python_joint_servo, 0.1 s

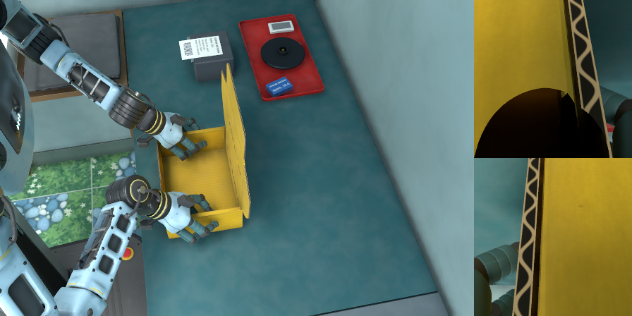R joints 5 34 -59 116 -18 -75 -17, 400 -126 43, 65 -8 -76, 10 99 -2, 4, tips 19 -10 127, 19 11 127, -19 11 127, -19 -9 128. L joints 4 30 -53 111 -13 -66 -33, 426 102 35, 64 -4 -77, 10 99 3, 3, tips 19 10 128, 19 -10 127, -19 -8 128, -19 11 130. Torso joints 774. Base. Camera 346 -615 1022, 14 54 -83, 97 -26 -1
right.servo_j([0.085, 0.598, -1.023, 2.027, -0.311, -1.314, -0.296])
right.gripper.move(0.004)
right.move_thumb(0.019, -0.010, 0.127)
right.move_index(0.019, 0.011, 0.127)
right.move_middle(-0.019, 0.011, 0.127)
right.move_ring(-0.019, -0.009, 0.128)
left.servo_j([0.068, 0.523, -0.917, 1.941, -0.222, -1.151, -0.581])
left.gripper.move(0.003)
left.move_thumb(0.019, 0.010, 0.128)
left.move_index(0.019, -0.010, 0.127)
left.move_middle(-0.019, -0.008, 0.128)
left.move_ring(-0.019, 0.011, 0.130)
torso.move(0.774)
base.move(0.000, 0.000, 0.000)

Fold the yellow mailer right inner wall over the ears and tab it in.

right.servo_j([0.090, 0.590, -1.026, 2.016, -0.320, -1.313, -0.298])
right.gripper.move(0.000)
right.move_thumb(0.019, -0.006, 0.125)
right.move_index(0.019, 0.004, 0.124)
right.move_middle(-0.019, 0.000, 0.122)
right.move_ring(-0.019, 0.008, 0.119)
left.servo_j([0.047, 0.518, -0.931, 1.909, -0.307, -1.100, -0.534])
left.gripper.move(0.000)
left.move_thumb(0.019, 0.003, 0.124)
left.move_index(0.019, 0.000, 0.122)
left.move_middle(-0.019, 0.003, 0.122)
left.move_ring(-0.019, -0.004, 0.122)
torso.move(0.773)
